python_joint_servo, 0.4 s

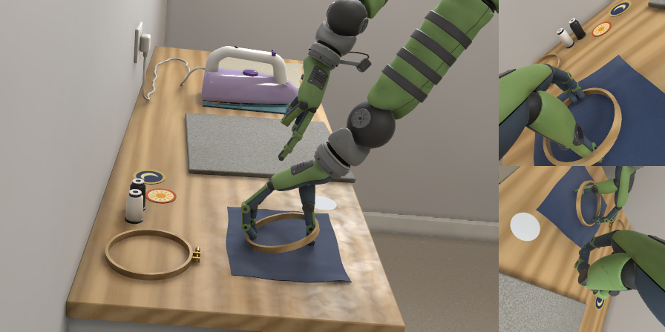R joints 9 35 27 109 -60 23 -35, 661 -125 1026, 42 -33 -84, 16 94 -29, 0, tips 35 91 108, 30 119 143, 5 30 68. L joints -42 53 -42 111 -36 -9 49, 657 122 920, -1 1 -100, -100 7 1, 87, tips 17 1 148, 23 -100 144, 7 -101 144. Torso joints 540. Camera 827 1197 1527, -7 -91 -41, -99 3 11
right.servo_j([0.163, 0.618, 0.479, 1.896, -1.045, 0.408, -0.616])
right.gripper.move(0.000)
right.move_thumb(0.035, 0.091, 0.108)
right.move_index(0.030, 0.119, 0.143)
right.move_middle(0.005, 0.030, 0.068)
left.servo_j([-0.730, 0.919, -0.736, 1.944, -0.630, -0.162, 0.852])
left.gripper.move(0.087)
left.move_thumb(0.017, 0.001, 0.148)
left.move_index(0.023, -0.100, 0.144)
left.move_middle(0.007, -0.101, 0.144)
torso.move(0.540)

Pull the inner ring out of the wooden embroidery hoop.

right.move_thumb(0.035, 0.089, 0.111)
left.servo_j([-0.724, 0.917, -0.728, 1.941, -0.634, -0.154, 0.852])
left.gripper.move(0.118)
left.move_thumb(0.018, 0.021, 0.139)
left.move_index(0.024, -0.111, 0.141)
left.move_middle(0.005, -0.123, 0.141)
